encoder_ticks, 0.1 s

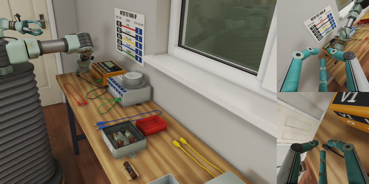R joints 92 16 -127 83 27 0 -111, 609 70 813, 35 73 -59, -24 -53 -81, 29, tips 0 -22 147, 20 11 147, -19 11 147. L joints 12 66 11 136 -101 48 -104, 441 234 1106, 67 -73 -14, -74 -67 0, 28, tips 0 22 147, 19 -11 146, -19 -11 146. Torso joints 298. Base. Camera -245 -1243 1397, 67 59 -45, 66 -75 0
3090,2233,605,2994,2355,2052,783,29,0,-22,147,20,11,147,-19,11,147,2185,2801,2178,3601,899,2598,865,28,0,22,147,19,-11,146,-19,-11,146,298,0,0,2048

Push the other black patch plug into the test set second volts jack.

3085,2230,608,2994,2355,2046,784,29,0,-22,147,20,11,147,-20,11,147,2185,2801,2178,3600,900,2598,864,28,0,22,147,20,-11,147,-19,-11,147,298,0,0,2048
